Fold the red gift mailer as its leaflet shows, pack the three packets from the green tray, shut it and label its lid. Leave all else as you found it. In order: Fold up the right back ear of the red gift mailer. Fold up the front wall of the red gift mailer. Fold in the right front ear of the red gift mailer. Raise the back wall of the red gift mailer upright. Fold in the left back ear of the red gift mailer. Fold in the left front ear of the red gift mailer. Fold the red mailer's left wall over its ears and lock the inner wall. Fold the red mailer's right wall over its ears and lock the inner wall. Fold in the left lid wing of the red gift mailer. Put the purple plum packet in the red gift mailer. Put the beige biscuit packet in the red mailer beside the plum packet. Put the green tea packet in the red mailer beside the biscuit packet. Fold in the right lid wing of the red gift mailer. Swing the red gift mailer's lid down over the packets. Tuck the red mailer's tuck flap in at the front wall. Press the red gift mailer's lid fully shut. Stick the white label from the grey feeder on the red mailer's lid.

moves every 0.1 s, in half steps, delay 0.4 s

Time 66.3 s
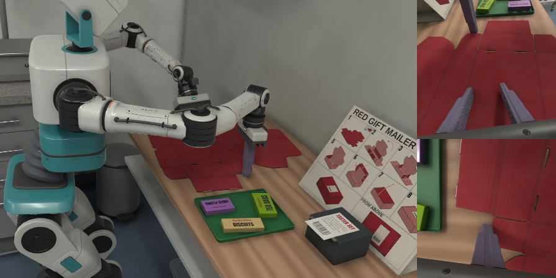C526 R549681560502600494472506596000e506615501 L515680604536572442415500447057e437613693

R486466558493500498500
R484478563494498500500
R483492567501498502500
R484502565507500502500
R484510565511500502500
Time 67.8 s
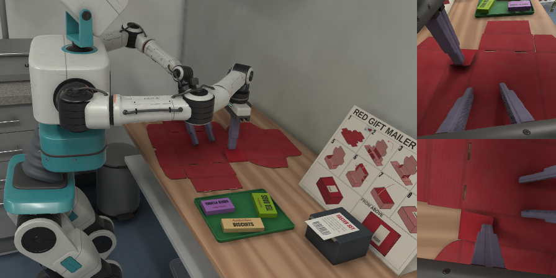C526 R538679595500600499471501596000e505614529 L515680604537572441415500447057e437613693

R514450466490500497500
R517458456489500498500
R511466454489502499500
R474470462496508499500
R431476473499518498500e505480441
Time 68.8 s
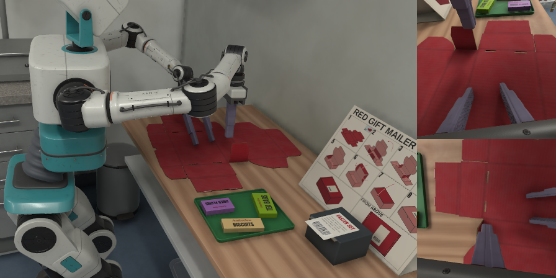C526 R529660581504599490487510599000e506603516 L515680604537572441415500447057e437613693

R406520492505570502500
R406520492505570502500
R406520490505568502500
R406522490503568503500
R408524492503568503500e500496500
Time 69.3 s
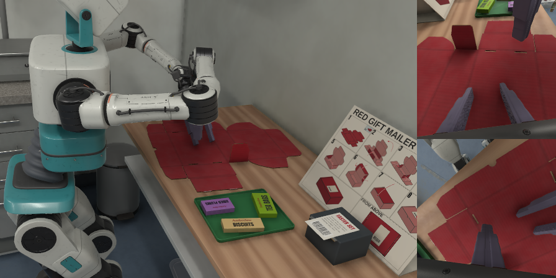C526 R503664578501600494548505587000e506604508 L515680604537572441415500447057e437613693

R416536491503564503500e500502506
R427548491503554503500e501510510
R449554494501532504500
R475550496501512504500
R498544501
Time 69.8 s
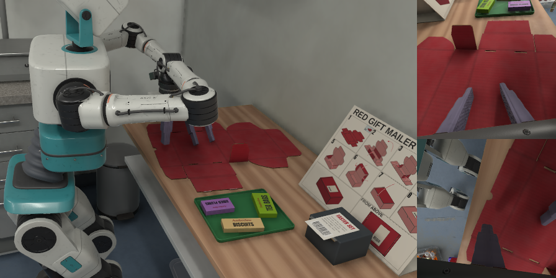C526 R477670576499600498590502543000e506604507 L515680604537572441415500447057e437613693

R514536504 L498538501
R526520508 L492538501
R532508508 L488538502
R528508507
R521508505
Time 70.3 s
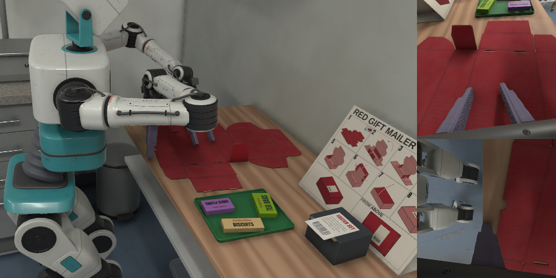C526 R471683575497600499596503529000e507610509 L515680604537572441415500447057e437613693

hold
hold
R516498503
R520486504499500498500
R525462506500500500500
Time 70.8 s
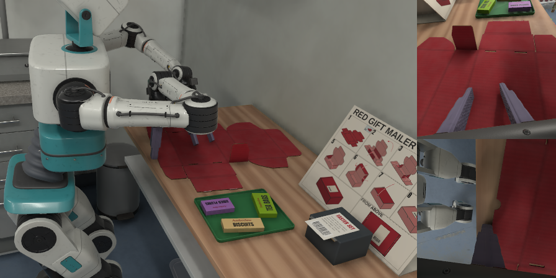C526 R473683576495600499595505529000e507610508 L515680604538572441415501447056e436613693

R534446512501500502500
R543442515501502502500
R553448520503502501500
R565460522504502501500
R574476523508502499500
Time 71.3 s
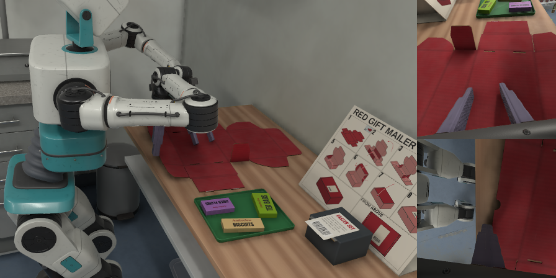C526 R475676576492600497595509530000e507608507 L515680605538572442416500446056e436613693

R579496526513502494500
R581514525515502488500
R570526520514502487500
R561532517513502489500 L487538500
R539524510508500493500
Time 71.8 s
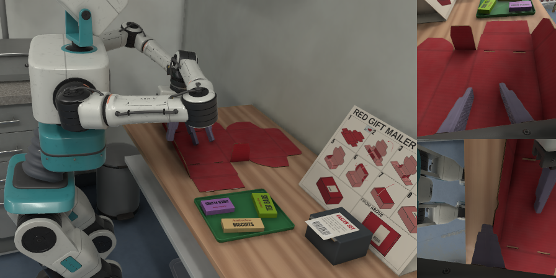C526 R489666580489599501595510529000e506605506 L515680605538572442416501446056e436613693

R513508502
R483484493494500502500e498478507
R459466485487500506500e498470513
R443464482486500509500e498474513
R434470481488500508500
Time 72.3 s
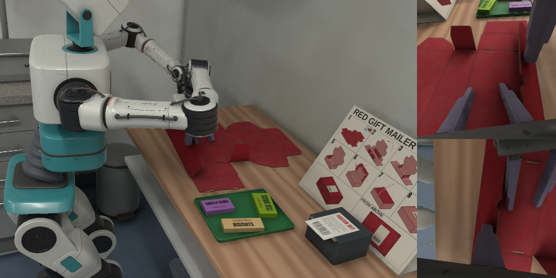C526 R500671584496599510596501529000e506608502 L515680605538572441416501446056e436613693

R431484479491498503500
R436498480493498498500
R461504486495500498500
R488502496
hold
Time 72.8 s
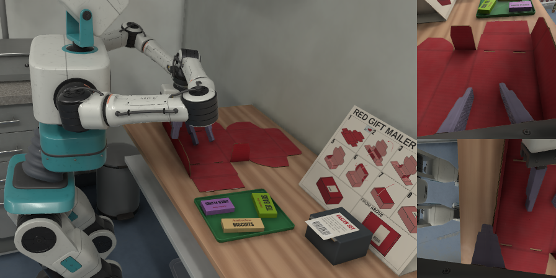C526 R485664579491600500595509529000e506602506 L515680605538572441416501446056e436613693

hold
hold
hold
R500502500
hold
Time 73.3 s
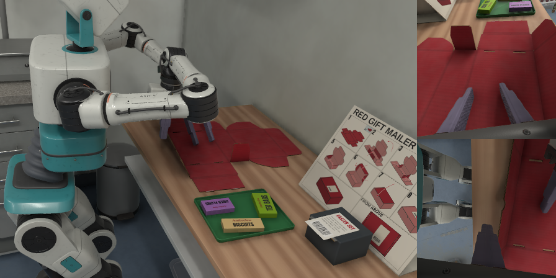C526 R480664577492600497595508529000e506601507 L515680605538572441416501446056e436613693

R501500502
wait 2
R502502499
R506504485512496504500
R514508461535488509500
R521508440551484512500
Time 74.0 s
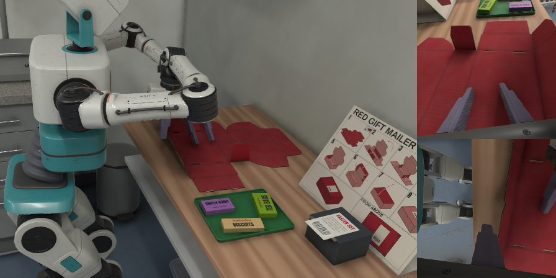C526 R479664578492600497595509529000e506601507 L515680605538572441416501446056e436613693

R522508435556482515500
R521508438554486515500
R523514439554498515500
R526520440555510517500
R527524442553518518500
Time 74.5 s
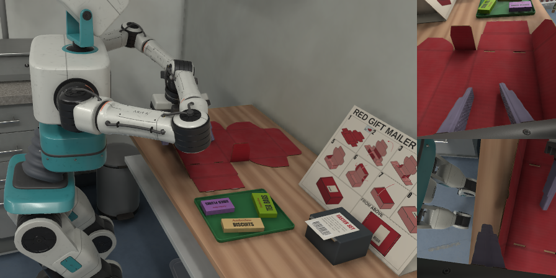C526 R483665567482594529591504541000e497613473 L515680605538572441416501446056e436613693

R528526448551526518500
R527528463548534515500
R524530479544540510500
R521532495540544505500
R528526503528540503500
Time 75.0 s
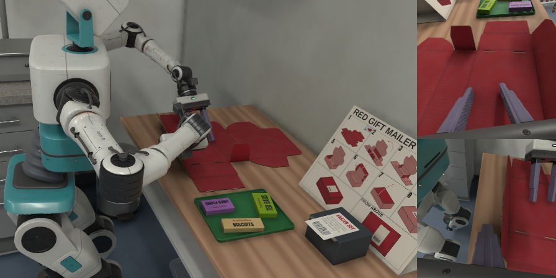C526 R488670551476564573595499532000e462619441 L515680605538572441416501446056e436613693

R546506510509520501500
R556486521494498500500
R555480532487484500500
R550486540485480499500
R540490549485478499500e585526543
